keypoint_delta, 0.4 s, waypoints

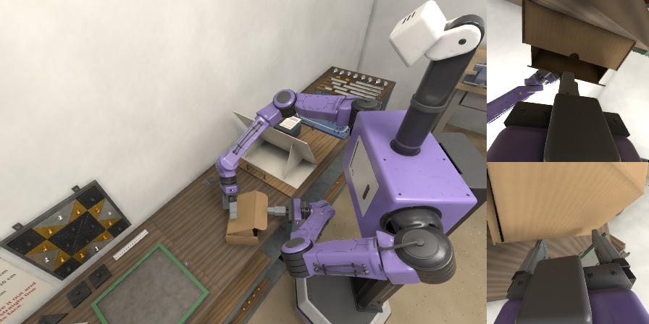R -135 884 572, -3 84 -53, 38 -48 -79, 90. L 34 880 560, -99 3 10, -10 10 -99, 0. Base. Camera 976, -6 72 69, 100 9 0

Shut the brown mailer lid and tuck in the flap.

R500500500 L468501503500499501500499501 B500500500
